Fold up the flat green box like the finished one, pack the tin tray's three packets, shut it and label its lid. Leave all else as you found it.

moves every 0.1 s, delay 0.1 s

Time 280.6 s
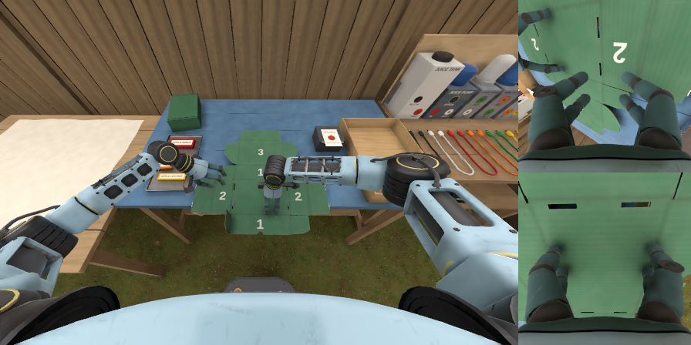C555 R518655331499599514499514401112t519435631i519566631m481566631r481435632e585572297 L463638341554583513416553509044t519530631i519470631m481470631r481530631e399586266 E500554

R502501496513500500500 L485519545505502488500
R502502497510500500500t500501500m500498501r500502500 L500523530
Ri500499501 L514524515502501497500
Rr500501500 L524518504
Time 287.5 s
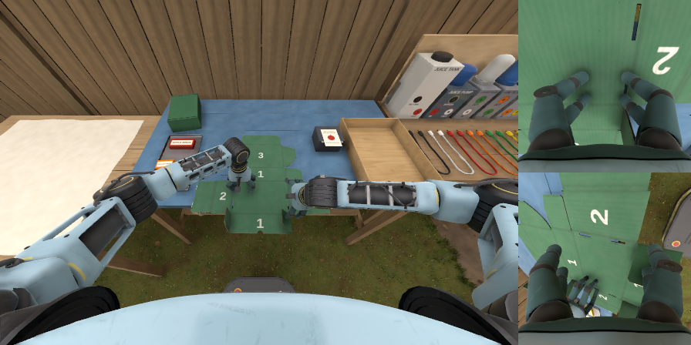C554 R535640322488591541500541409112t519434631i519566631m481566631r481434632e612569282 L487655343500600500400500500043t519530631i519470631m481470631r481530631e433586291 E500554

R480518501498505489500
R484519500498504491500m500499500
R490514500
hold
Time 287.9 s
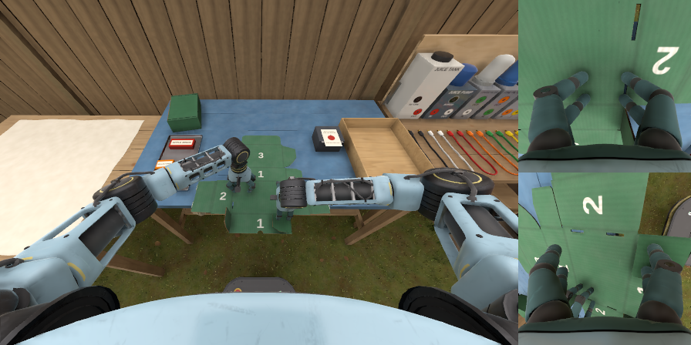C554 R528646322503592538499538408112t519434631i519566631m481565632r481434632e598575290 L487655342500600500400500500043t519530631i519470631m481470631r481530631e433586291 E500554

hold
hold
R500501500501500500500m500501500
hold
Lm500497500
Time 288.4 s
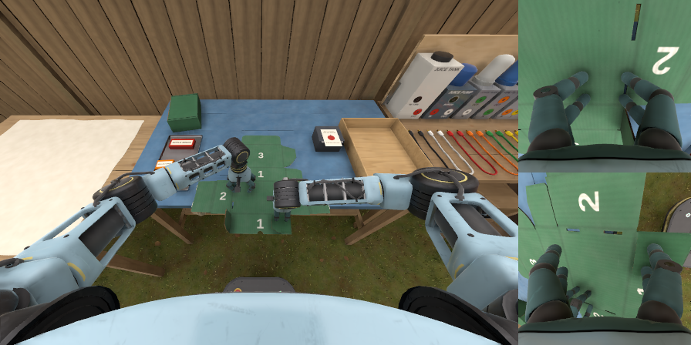C554 R526648322505593537499537407112t519434631i519566631m481565631r481434632e596576291 L487655343500600500400500500043t519530631i519470631m481470631r481530631e433586291 E500554

R501500498
R506490489504499502500m500501499
R510481478508499503500m500502499
R506482466513498503500
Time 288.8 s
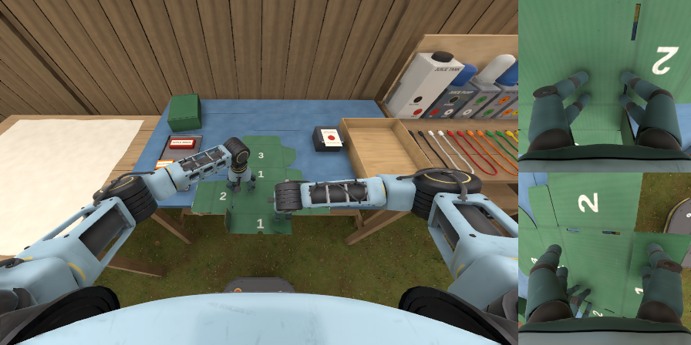C554 R528646320504592540499540408112t519434631i519566631m481565631r481434632e597575291 L487655342500600500400500500043t519530631i519470631m481470631r481530631e433586291 E500554

R497492458516499502500m500502499 Lt500498500
R484509456519499501500
R474523459521500501500
R466537469522500500500
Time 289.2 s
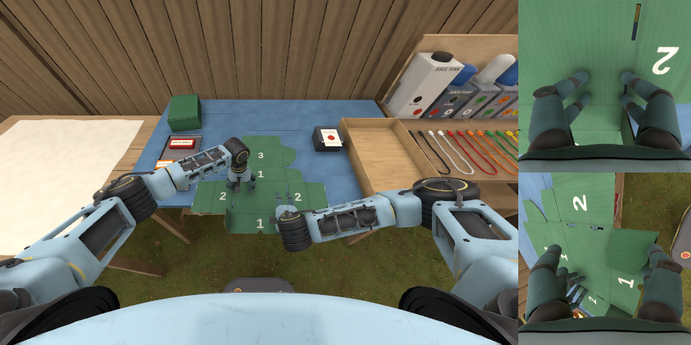C554 R525645306502582557500557418112t519434631i519566631m481567631r481434632e599579288 L487655343500600500400500500043t519530631i519470631m481470631r481530631e433586291 E500554

R464542481521500500500m500499501
R473532498515499500500 Lt500498500
R487517513508499501500 Lm500498501
R497507523
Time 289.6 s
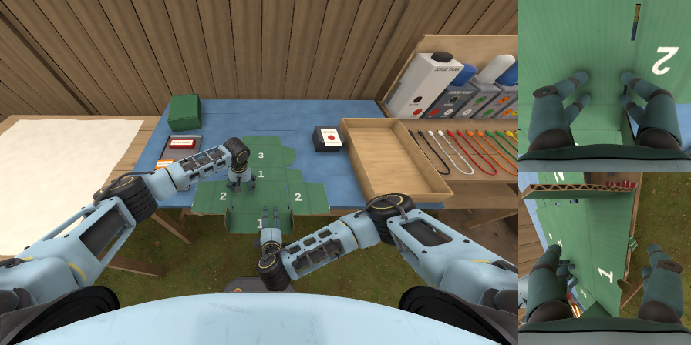C554 R515656302502567574499574433112t519434631i519566631m481566631r481434632e583594285 L487655343500600500400500500044t519530631i519470631m481469631r481530631e434586291 E500554

R501501525 Lt500499500
R501490517
R501479507
R501472500499500500500 Lr500500501
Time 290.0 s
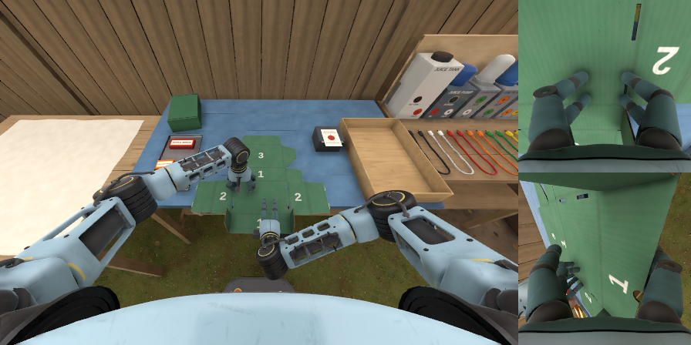C554 R515656309501567575499575433112t519434631i519566631m481566631r481434632e583592287 L487655343500600500400500500044t519530631i519470631m481470631r481530631e433586291 E500554

R501469502498500500500e505486509
R500470507494500500500m500499500
R500473513489500500500
R500480518484500500500
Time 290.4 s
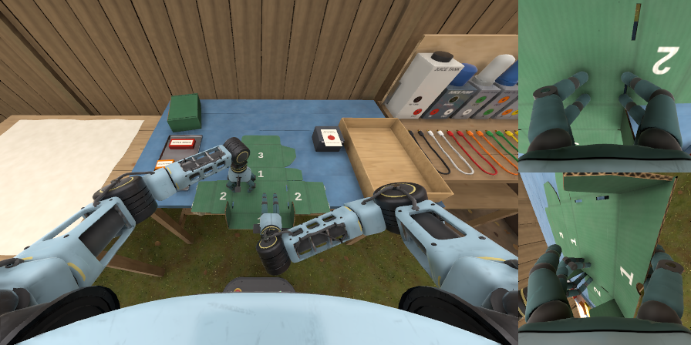C554 R515645310501570572499572430112t519434631i519568631m481568630r481434632e585587289 L487655343500600500400500500044t519530631i519470631m481470631r481530631e433586291 E500554

R500486520480500500500m500497501
R500493521479500500500m500496501 Li500496500
R500497520478500501500i500497501 Lm500498500
R500502517477501501500
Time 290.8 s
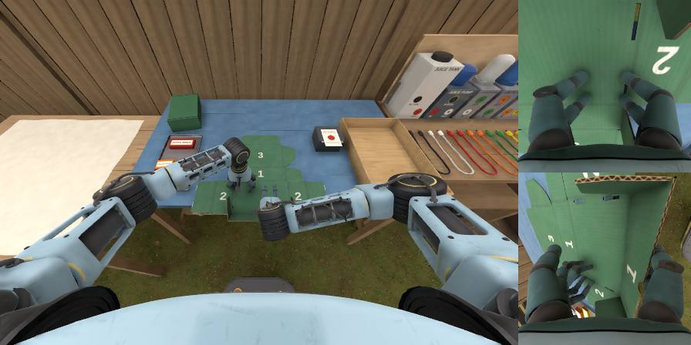C554 R515642316501584554500554416112t519434631i519568630m481568630r481434632e588581292 L487655343500600501400500500044t519530631i519470631m481470631r481530631e433586291 E500554

R500504516477501501500i500496501m500496502
R500506515477500501500 Li500497501r500501500
R500508514478500501500
R500510512478500501500
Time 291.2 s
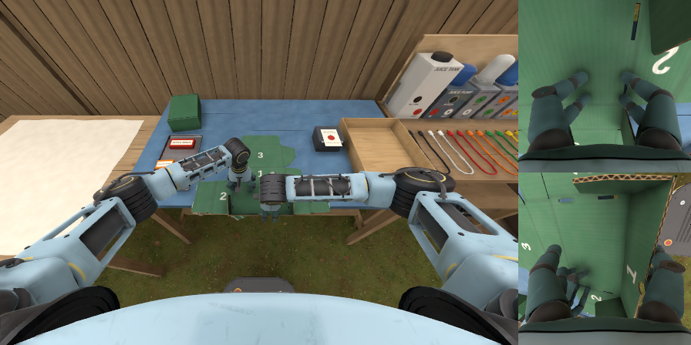C554 R515643320501596529500529404112t519434631i519567630m481568630r481434632e589578293 L487655343500600501400500500044t519530631i519469631m481470631r481530631e433586291 E500554

R500511510478501501500i500496502m500494503
R500512508478501501500 Lt500500501m500499501
R500513507478501501500
R500515506478500501500 Li500498502
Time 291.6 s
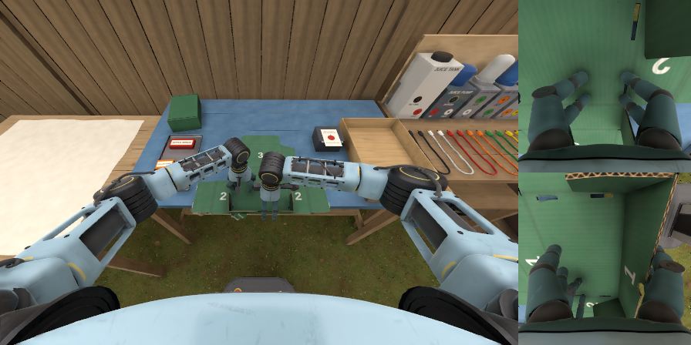C554 R515647322501600502499502400112t519434631i519566631m481568631r481434632e586578295 L487655343500600500400500500044t519530631i519469631m481470631r481530631e433586291 E500554

R501517504479500501500m500493503
R501516502486500501500m500493502
R501513501
R500511501i500498501 Lm500499500
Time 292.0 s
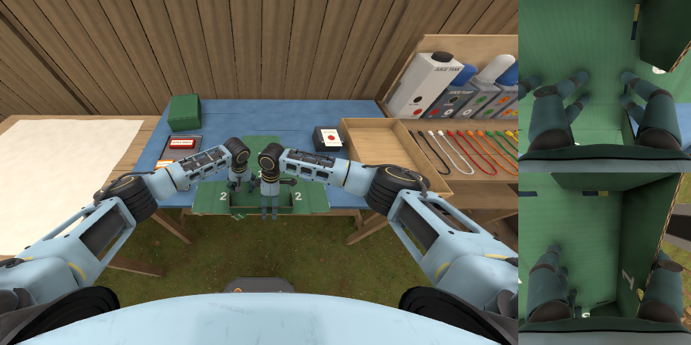C554 R515651323500598480499480402112t519434631i519565632m481565632r481434632e579580295 L487655343500600500400500500044t519530631i519470631m481470631r481530631e433586291 E500554

R501510501 L499506498i500498501r500499500
R501509501i500499501m500497501 L496497498502501501500
Rm500498501 L493485498503501501500
Ri500498501m500498501r500500499 L486477498505501500500t500501500i500499500m500501500
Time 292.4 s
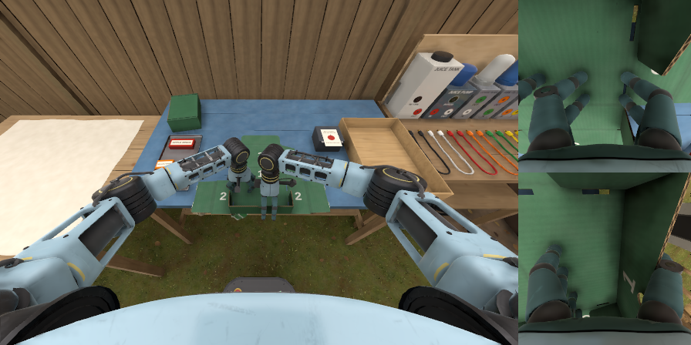C554 R514652323499598480500480402112t519434631i519567631m481564631r481434632e578581295 L486655342500600501400500500045t519530632i519468632m481469631r481530631e432586291 E500554

Rm500499501 L481474500505500500500i500501499
Rr500499499 L477478502505500500500i500502499
Ri500496501 L477483506504500500500
Rt499499499 L483490514
